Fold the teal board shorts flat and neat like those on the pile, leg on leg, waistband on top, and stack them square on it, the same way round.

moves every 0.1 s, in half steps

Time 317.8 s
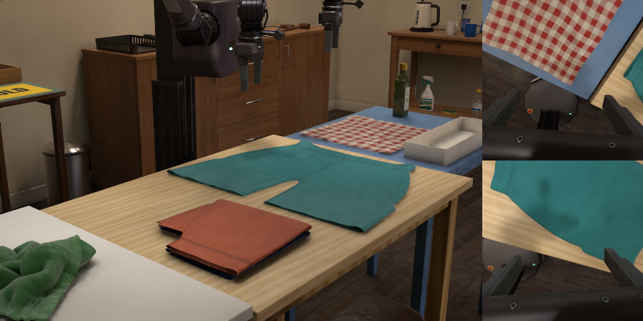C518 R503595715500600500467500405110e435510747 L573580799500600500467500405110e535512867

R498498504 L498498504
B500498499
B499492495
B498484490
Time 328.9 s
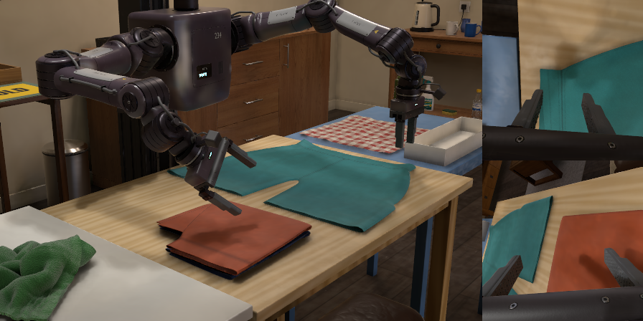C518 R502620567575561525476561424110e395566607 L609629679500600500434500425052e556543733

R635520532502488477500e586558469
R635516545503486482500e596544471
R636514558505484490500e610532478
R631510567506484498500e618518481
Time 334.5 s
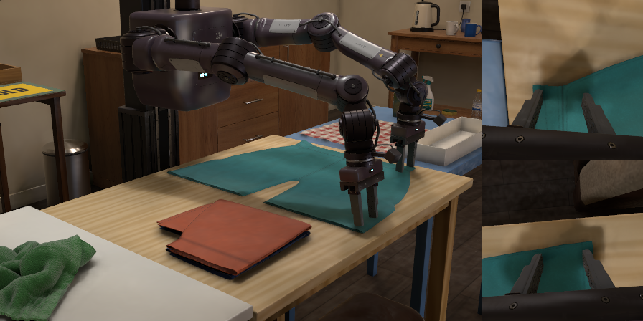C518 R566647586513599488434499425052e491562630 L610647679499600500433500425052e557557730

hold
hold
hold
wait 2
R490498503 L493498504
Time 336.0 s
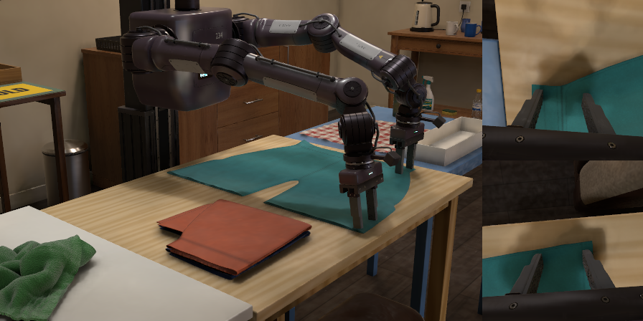C518 R566648586513598488434499425052e491563630 L610648679499600500434500425052e557557730

R494504502 L494504505
R493506504 L495504504
R493506504
L495504504
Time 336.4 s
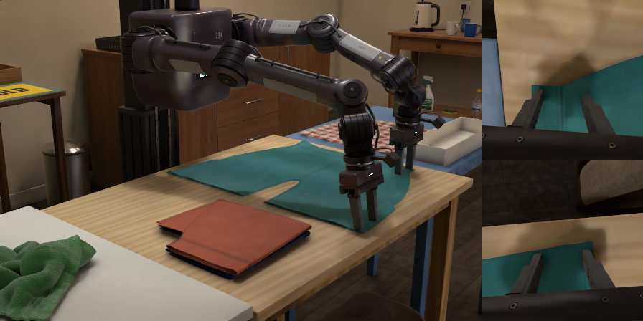C518 R566648585513598488434500425052e492564631 L610648679500600500434500425052e557558730

hold
L495504504
hold
hold
L495506504
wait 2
R494506505500500500490 L494506502500500500490
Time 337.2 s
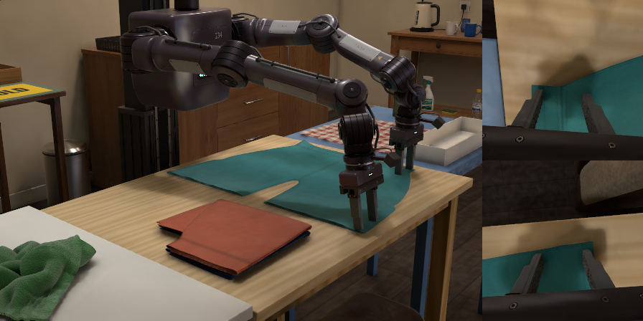C518 R566648585513598488434500425052e492564631 L610649679500600500434500425052e557558730

R497506508500500500490 L492504499500500500490
R501506510500500500490 L489504496498500501490
R502506512500500500490 L488504495
R498506510500500500492 L490506498498498501492
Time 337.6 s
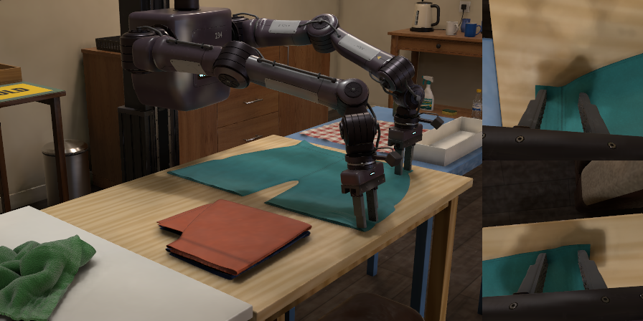C518 R567648587513598488434500425036e493565632 L609649678500600500434500425042e557558730

hold
hold
hold
hold
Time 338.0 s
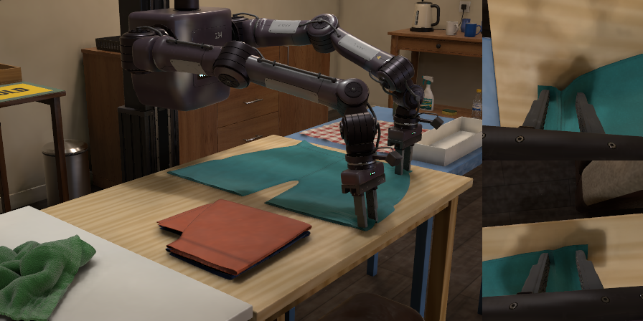C518 R568648587513598488434500425035e493565633 L609649677500600500434500425035e557558730

hold
R494506505501500502490 L496506501500502500490
R497504508501500502490 L494506500500502500490
R499504511500500500490 L489506496500500503493
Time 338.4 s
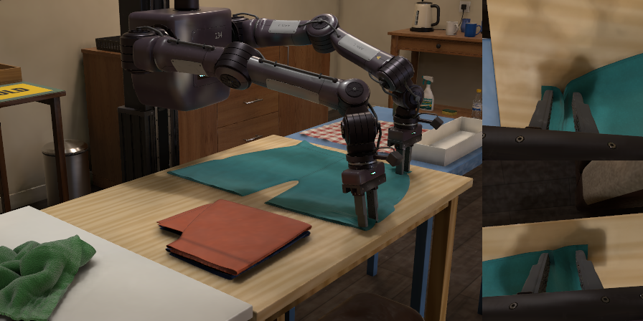C518 R568648587513598488434500425035e493566634 L609649677500600500434500425026e557558730

R499506511 L488506495
R498506510500500500494 L488506495500500500500
hold
hold
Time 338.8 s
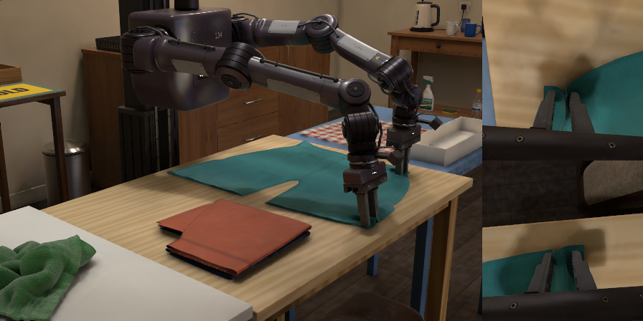C518 R569648588513598488434500425025e494566635 L607649676500600500434501425019e556558729

hold
hold
hold
hold
R495506507500500500490 L493506501498500501491
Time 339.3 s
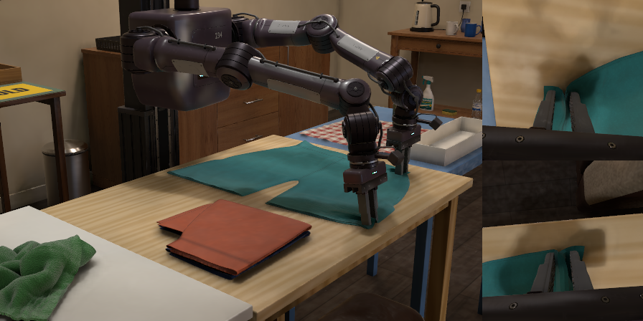C518 R569648588513598488434500425020e494566635 L607649676500600500434501425019e556558729

R498508510500500500490 L490506498498500501491
R498508510500500500494 L488506495498500501490
R498508510500500500494 L488506495500500500493
R497508508500500500495 L492506497501500502495
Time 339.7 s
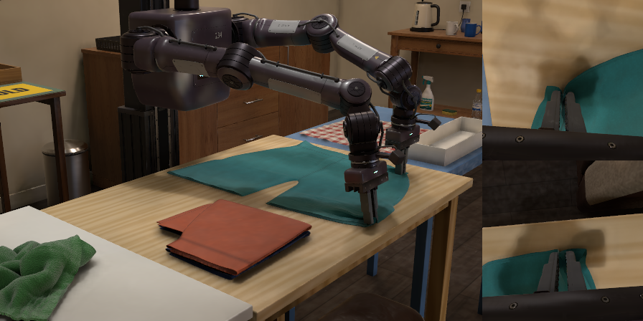C518 R570648589513598488434499425009e495567636 L606649675500600500434500425006e556558729

R497508508501500502495
hold
L496508501
hold
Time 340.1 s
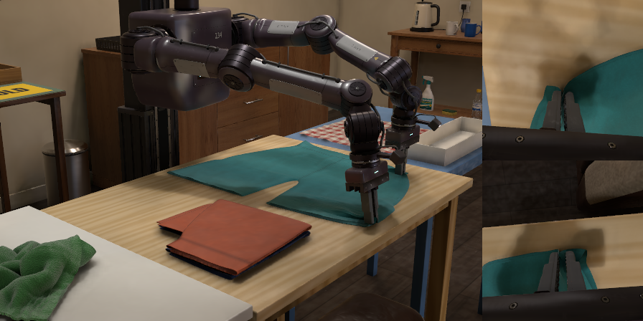C518 R570648589512598488434499425009e495568637 L606649675500600501434500425004e555558727

L496508501498500501490
hold
hold
R491498508502500499500 L495502504499502498500
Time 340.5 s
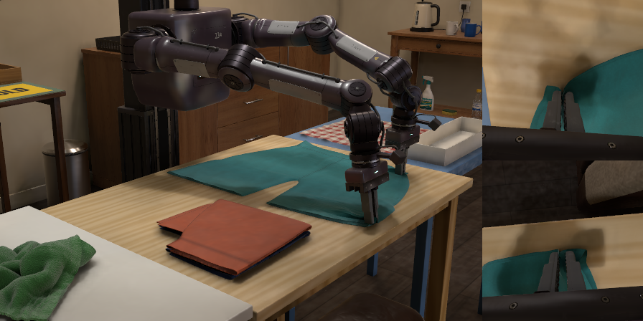C518 R570648589512598488434499425009e495568637 L606649675499600500434500425004e555558727

R488484510 L494494505497502497500
R485470510500500497500 L492486509495500497500
R481460511 L491478511
R478454514499500498500 L489472512496500495500
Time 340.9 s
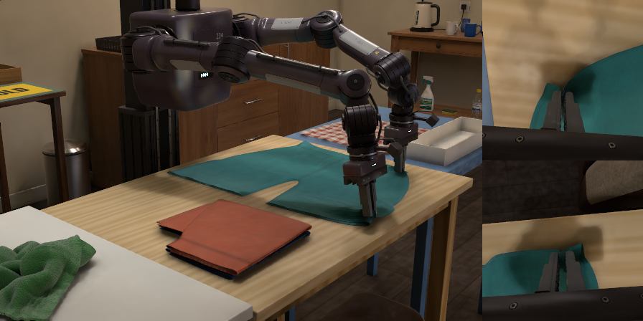C518 R569643591514598488434501425009e490560629 L605646676501600498434499425004e559554735

R476456515 L489472512496500495500
R477454517499500498500 L490472513496500495500
R479452518 L489472512496500495500
R476448518499500498500 L486470514496500495500
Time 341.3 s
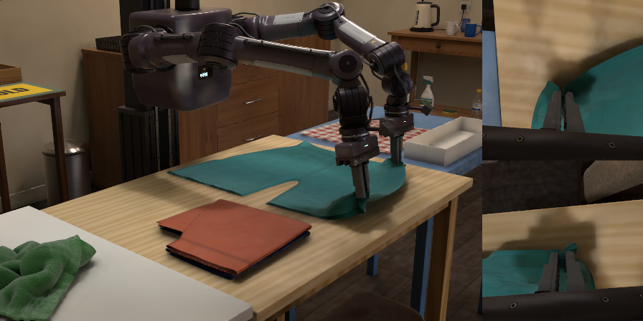C518 R565633594515598487434501425008e482551621 L604640678505600495433500425004e562549743

R473448521499500498500 L487468516496500495500
R471446522499500498500 L486468517496500495500
R470446523499500498500 L486468517493500495500
R468448524499500498500e472468489 L484468519493500495500
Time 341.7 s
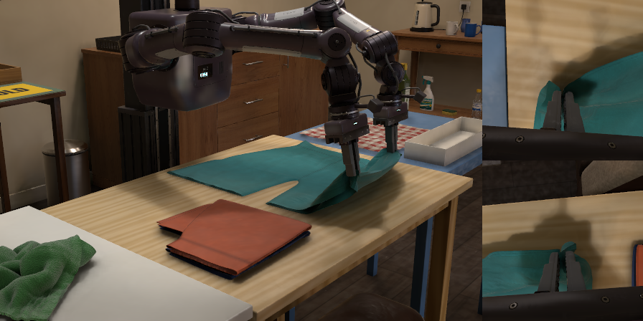C518 R560623598517598486434501425009e474544616 L601634681509599492433500425004e563545753

R470446526499500498500e472460495 L484470519495500494500
R467446526499500498500e475458498 L484468519495500494500
R465448527499500498500e472454501 L483468520495500494500
R467450529499500498500e471456503 L482470518495500494500
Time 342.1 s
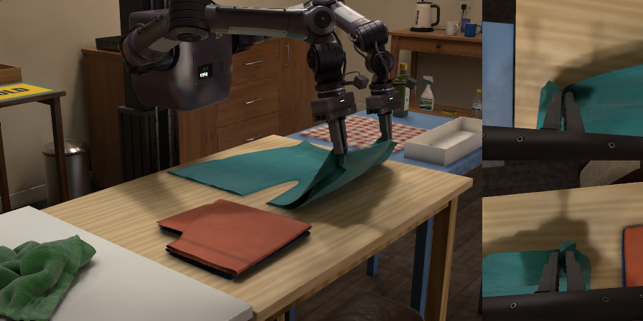C518 R553610604519597485434501425009e466534614 L598627685514598487433500426004e564541763

R467448529497500497500e474464504 L480472517495500494500
R465450530e472462508 L480470517495500494500
R465452530499500498500e472464508 L480470520495500494500
R465454530e474466509 L480472520495500494500
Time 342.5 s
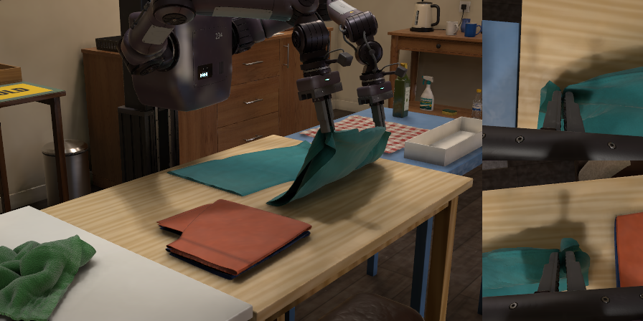C518 R546599610520596483434501425009e457525615 L594620689519597483433500426004e563539771

R465456530499500498500e473464512 L480474517495498494500
R465458530e472468511 L480476517496500495500
R465460530497500500500e475478508 L480476517496500495500
R467464529496500498500e477478509 L482478516496500495500e494490524
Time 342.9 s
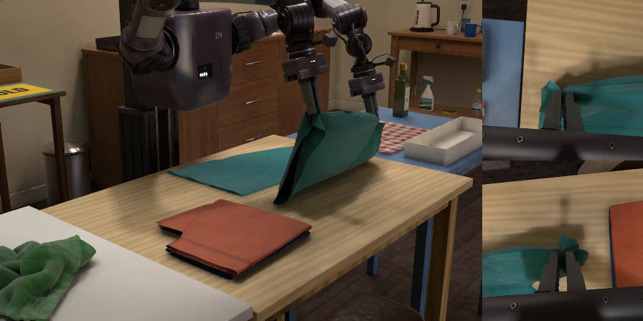C518 R538590617522596482434501425009e450518616 L590615692523595480433500425004e562538778

R467466529e473472512 L482480516496500495500
R468470527e475476511 L482480516496500495500
R470474526499500498500e478486508 L482482516496500495500
R473476523e478484511 L485486513497500497500
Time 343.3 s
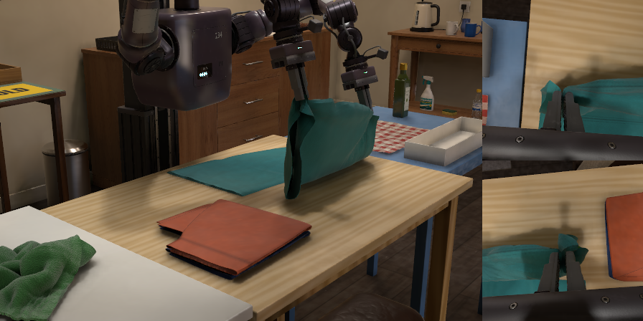C518 R532584623523595480434500425009e444513618 L586611696526594477433500425004e560536784

R474478519e479478515 L485488510497500497500
R476482518e483482511 L486488512497500497500
R480486517499500498500e488492505 L488490510
R488492510 L492494506499500498500
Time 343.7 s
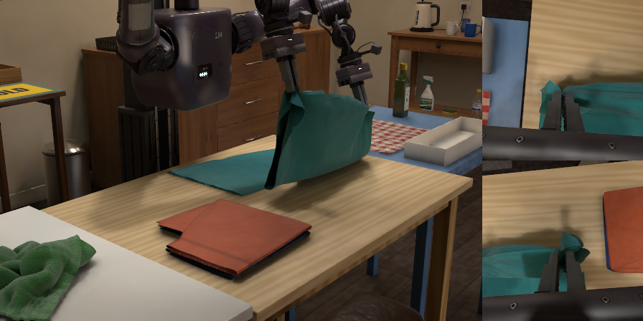C518 R527580627524595480434500425009e439510621 L583609698528593475433500425004e559536788

hold
hold
hold
hold
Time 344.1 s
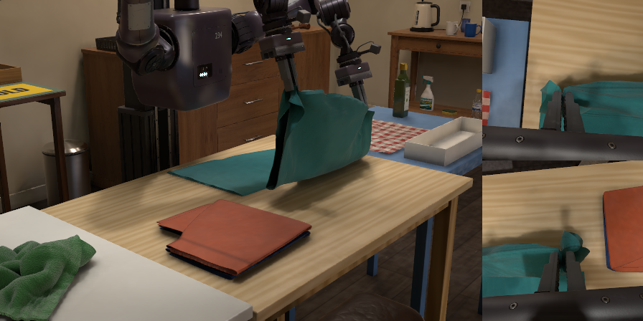C518 R527580627524595480434500425009e438510621 L583609698528593475433500425004e559536788

R498498501 L497498500
R500498500 L499498498
R502498499 L500498497
hold
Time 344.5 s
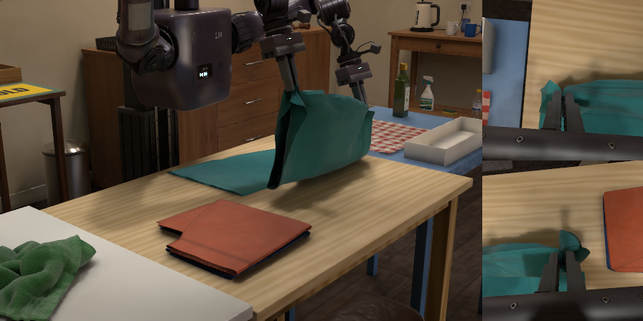C518 R527580627524595480434500425009e439510621 L583609697528593475433500425004e559536788

hold
hold
hold
B498500500
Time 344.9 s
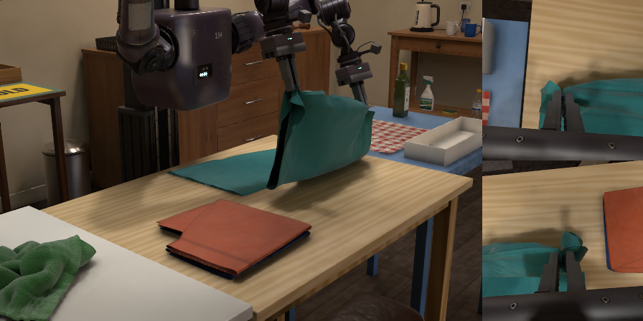C518 R527580627524595480434500425009e439510621 L584609697528593475433500426004e559536788

B488502500
B473504499
B459506499
B452506499
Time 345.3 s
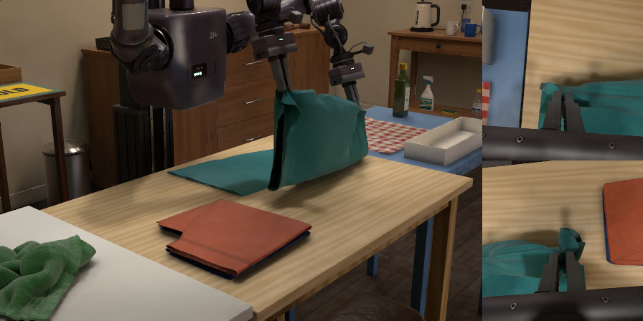C518 R520580633523595480434501425009e430510628 L576609703528593475433500426004e551536795

B454506499
B463505499
B478503500
hold
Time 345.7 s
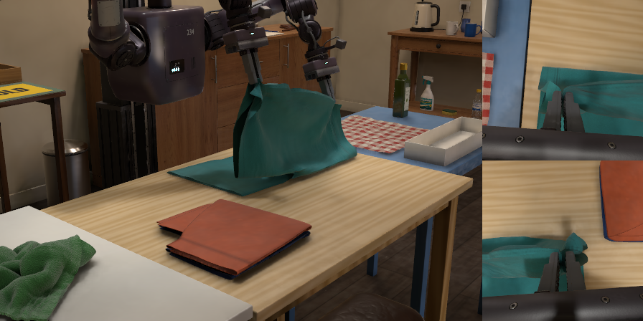C518 R505579646524595479434500425009e419510639 L562608716528592474433500426004e539536805

hold
hold
hold
hold
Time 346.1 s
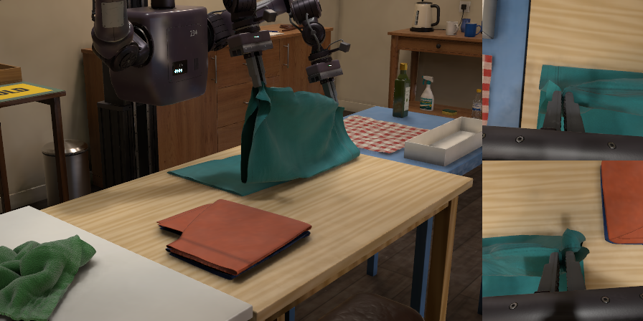C518 R508580643523595480434500425009e419510638 L564609714528593475433500426004e539536805

hold
hold
hold
hold
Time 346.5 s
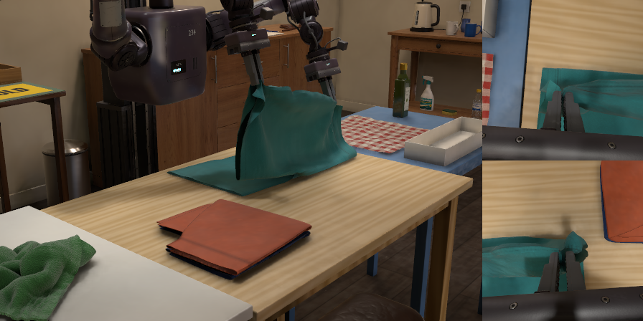C518 R507579644524595480434500425009e419510638 L563609715528593475433500426004e539536805

hold
hold
hold
R499498498 L499498498 B499501500
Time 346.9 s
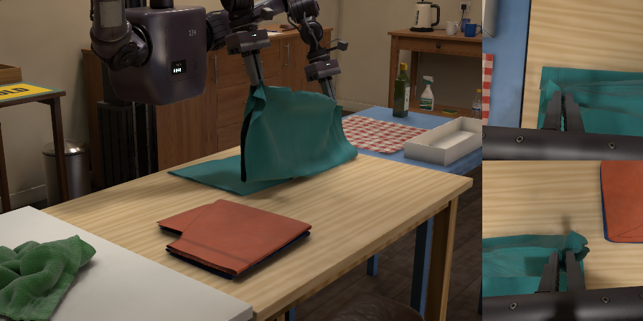C518 R507579644524595480434500425009e419510638 L563609715528593475433500426004e539536805

R502500496 L502498496 B498501500
R502500496 L502498496 B497501499
R503498495 L502498496 B496502499
R503498492 L503498495 B495503499
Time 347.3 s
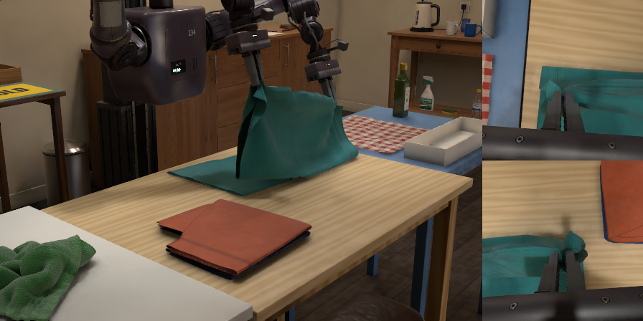C518 R507580644524595480434501425009e418510639 L563609714528593475433500426004e539536805

R506498492 L506498492 B494503499
R508498491 L507498489 B493503499
R507498486500498500500 L507498489500498500500 B492504498
R508498485 L508498488 B491505498
